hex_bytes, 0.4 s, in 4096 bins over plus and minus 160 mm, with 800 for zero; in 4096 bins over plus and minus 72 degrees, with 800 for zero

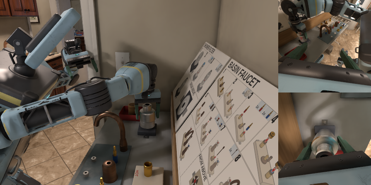R 29 423 854, 0 100 0, -100 0 -9, 82. L -267 243 966, 43 50 -75, -90 14 -42, 110. Camera 503, -1 34 94, 100 2 0

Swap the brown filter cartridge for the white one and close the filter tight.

8028057F28048022B84258007FF800800800800000
